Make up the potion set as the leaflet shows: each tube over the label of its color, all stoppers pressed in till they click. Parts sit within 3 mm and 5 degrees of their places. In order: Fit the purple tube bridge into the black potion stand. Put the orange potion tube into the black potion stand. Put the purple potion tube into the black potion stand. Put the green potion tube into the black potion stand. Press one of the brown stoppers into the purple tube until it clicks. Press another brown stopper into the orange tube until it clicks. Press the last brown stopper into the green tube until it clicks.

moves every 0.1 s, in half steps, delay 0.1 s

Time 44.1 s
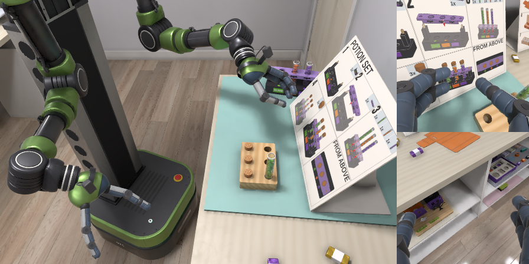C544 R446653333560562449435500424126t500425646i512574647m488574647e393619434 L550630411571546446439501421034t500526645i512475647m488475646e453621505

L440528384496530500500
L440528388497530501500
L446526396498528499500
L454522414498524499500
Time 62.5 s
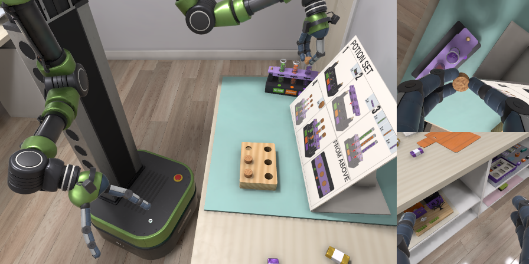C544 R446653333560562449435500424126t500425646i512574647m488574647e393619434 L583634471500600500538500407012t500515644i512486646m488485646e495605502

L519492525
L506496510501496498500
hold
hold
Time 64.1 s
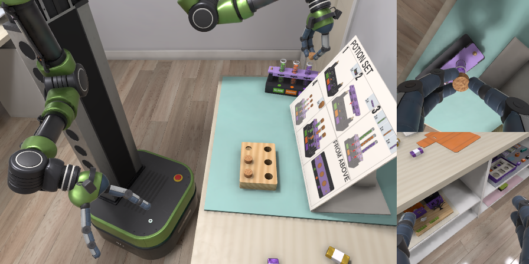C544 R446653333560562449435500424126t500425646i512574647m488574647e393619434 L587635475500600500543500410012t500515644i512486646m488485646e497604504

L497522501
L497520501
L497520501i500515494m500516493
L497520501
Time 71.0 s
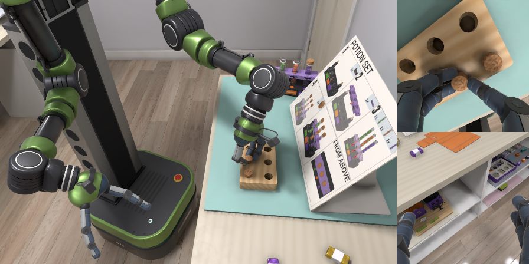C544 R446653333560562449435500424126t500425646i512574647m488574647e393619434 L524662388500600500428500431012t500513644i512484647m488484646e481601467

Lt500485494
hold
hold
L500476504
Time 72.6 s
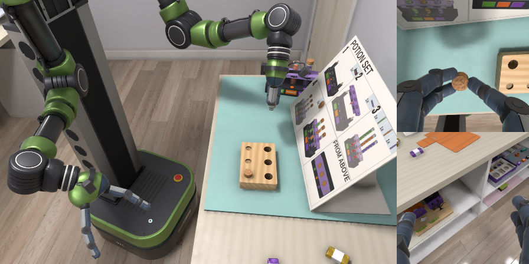C544 R446653333560562449435500424126t500425646i512574647m488574647e393619434 L547644429500600500477500403012t500514644i512484646m488485646e480611489

L572470627501450498500
L572470627503450499500
L570470626502450501500
L569470623500452500500
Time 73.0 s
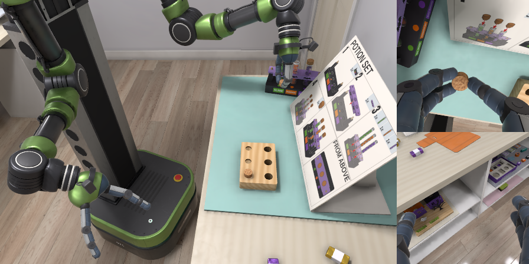C544 R446653333560562449435500424126t500425646i512574647m488574647e393619434 L559639450500600500504500400012t500514644i512484646m488485646e482612496

L567472620501454498500
L559476604501458498500
L548478590501464498500
L541480577500468500500
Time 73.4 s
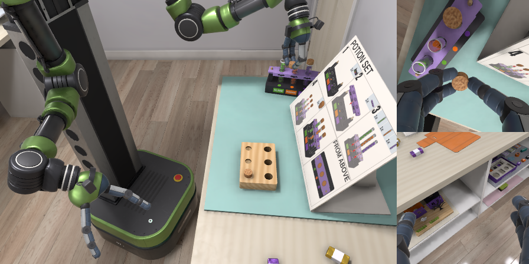C544 R446653333560562449435500424126t500425646i512574647m488574647e393619434 L570635468500600500530500404012t500514644i512484646m488485646e486611502

L539482569500472500500
L526486549
L515492528503490499500
hold
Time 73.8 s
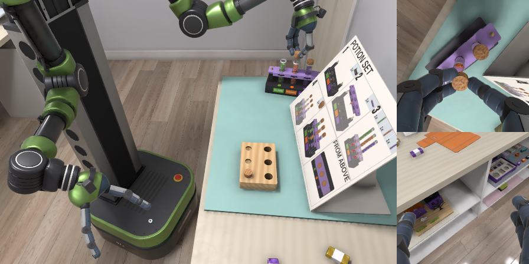C544 R446653333560562449435500424126t500425646i512574647m488574647e393619434 L575633478500600499543499410012t500514644i512484646m488485646e489610506

hold
hold
L498512499501500498500
L497526501502500496500
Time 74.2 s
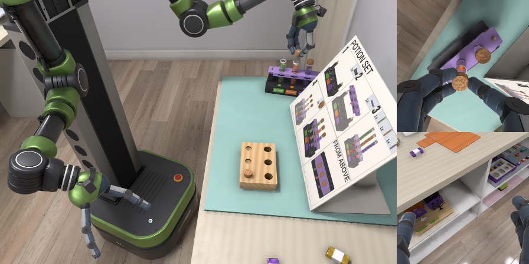C544 R446653333560562449435500424126t500425646i512574647m488574647e393619434 L576633479500600500544500410012t500514644i512484646m488485646e489610506

L497532501502500496500
L497528501
L498520499
L498518499
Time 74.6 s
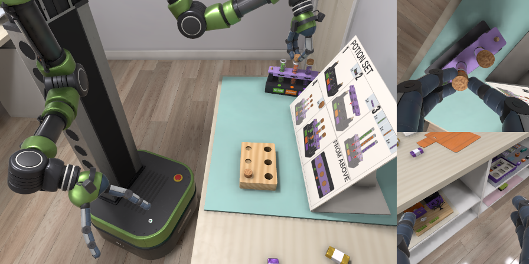C544 R446653333560562449435500424126t500425646i512574647m488574647e393619434 L576637479501600501544500410012t500514644i512484646m488485646e487611506

L498518499
L497522501
L497524501
L496526503
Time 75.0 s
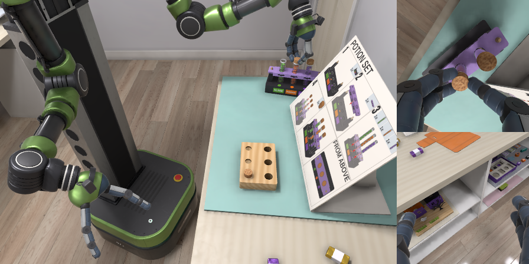C544 R446653333560562449435500424126t500425646i512574647m488574647e393619434 L576640479502600501544500410012t500514644i512485646m488485646e486611506

L496526503500500500500
hold
Lt500483493m500514495
hold
hold
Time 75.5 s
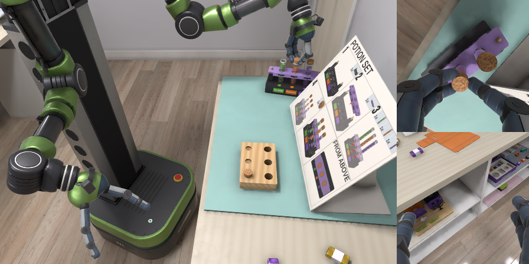C544 R446653333560562449435500424126t500425646i512574647m488574647e393619434 L576641479503600501544500410012t500514644i512485646m488485646e486611506

L497510501t500491497i500508498m500507498
L497500501t500501500i500501500m500501500
L497498501t500502500i500499500m500499500
Lt500502500i500498500m500498500
Lt500502500i500497500m500497500
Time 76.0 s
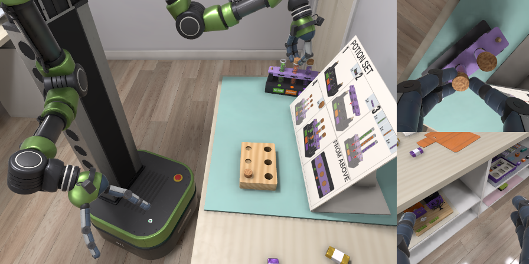C544 R446653333560562449435500424126t500425646i512574647m488574647e393620434 L576640479502600501544500410015t500516644i512484646m488484646e486611506

hold
Li500498500
Lt500504500i500497500m500497500
Lt500505500i500497500m500496500
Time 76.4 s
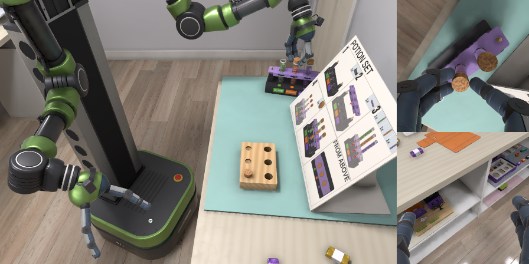C544 R446653333560562449435500424126t500425646i512574647m488574647e393619434 L576641479502600501544500410020t500518644i512481646m488481646e486611506

Lt500505501i500497500
hold
L496496498t500503500i500497500m500498500
L493478492500502500500t500503500
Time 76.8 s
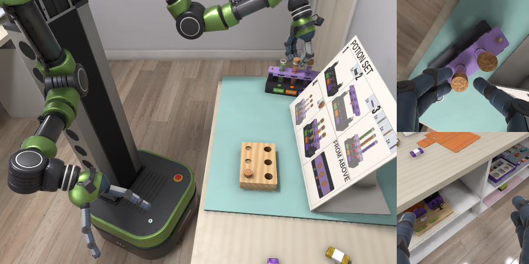C544 R446653333560562449435500424126t500425646i512574647m488574647e393619434 L576640479502600501544500410029t500523645i512477646m488477646e486611506

L487464482500504500500t500502500
L471466451500512500500
L454482418500520500500m500499500
L440502393499526502500
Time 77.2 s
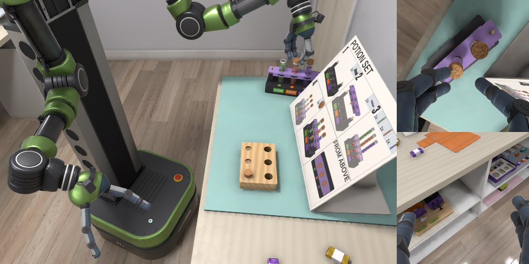C544 R446653334560562449435500424126t500425646i512574647m488574647e393619434 L574636474502600501540500408033t500525645i512475646m488476646e486611505

L433512380499528502500
L432520375499528502500
L432522375500530500500
L432524375500530500500
